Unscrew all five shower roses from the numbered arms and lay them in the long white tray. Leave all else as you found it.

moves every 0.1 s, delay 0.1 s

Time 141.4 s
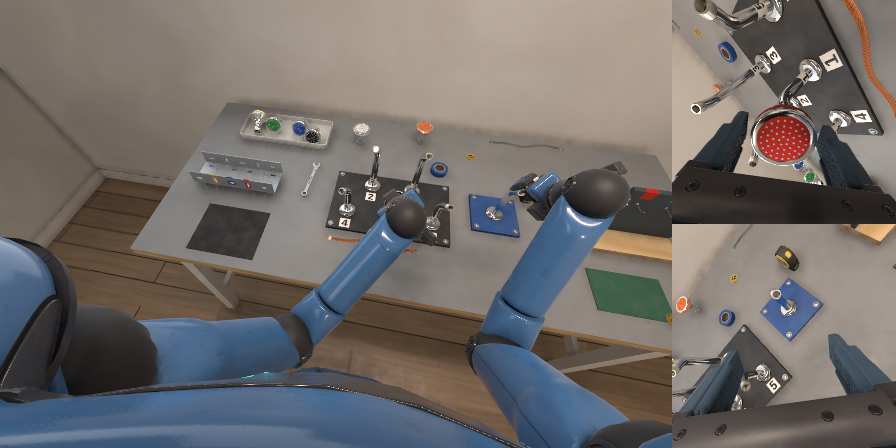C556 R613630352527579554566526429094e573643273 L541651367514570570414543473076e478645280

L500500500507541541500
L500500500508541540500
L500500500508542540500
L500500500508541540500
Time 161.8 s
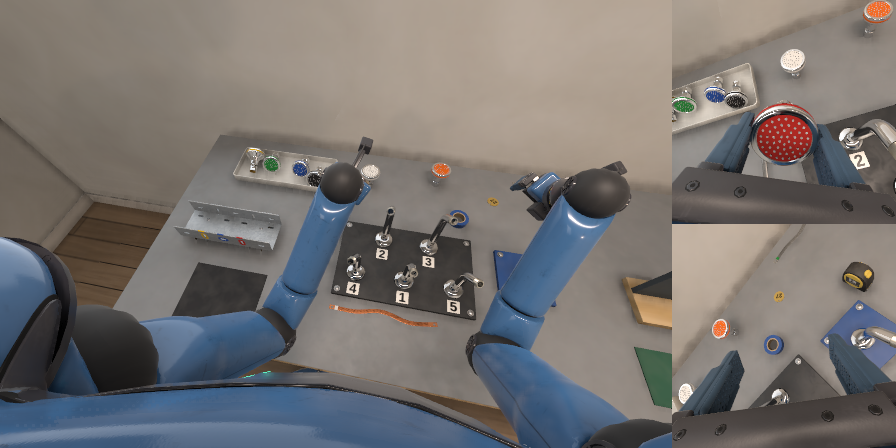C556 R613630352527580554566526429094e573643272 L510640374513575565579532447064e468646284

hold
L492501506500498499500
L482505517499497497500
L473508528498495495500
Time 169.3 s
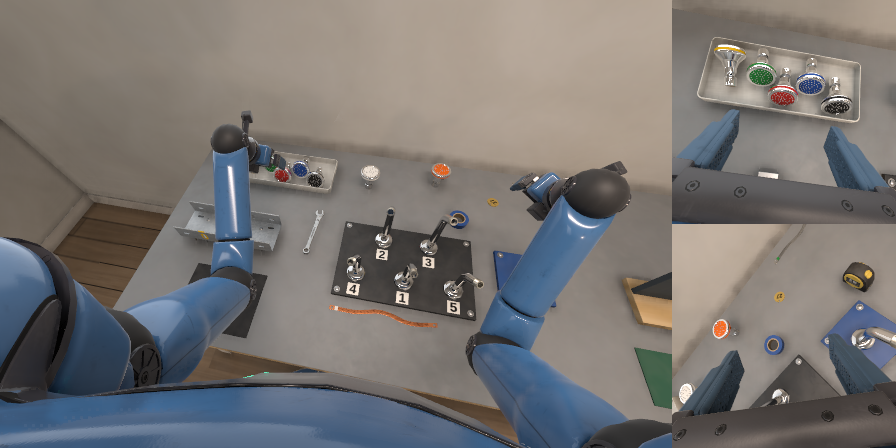C556 R613630352527579554566526429094e573643273 L449654409511582556598501479094e446640303

done
